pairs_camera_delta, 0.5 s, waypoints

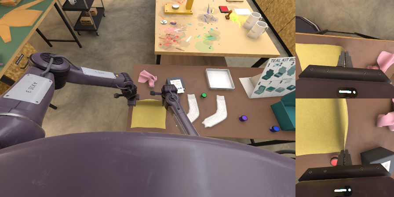R 115 18 844, 1 29 96, 1 -96 29, 2. L -97 18 845, 1 28 96, 2 -96 28, 2. Base. Camera 826, 0 -45 -89

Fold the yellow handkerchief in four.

R: position x=-1 y=+31 z=-40 rotation rx=+8.1 ry=+0.5 rz=-0.2 grip=-2 | L: position x=+0 y=+31 z=-41 rotation rx=+7.8 ry=+0.6 rz=-0.4 grip=-2
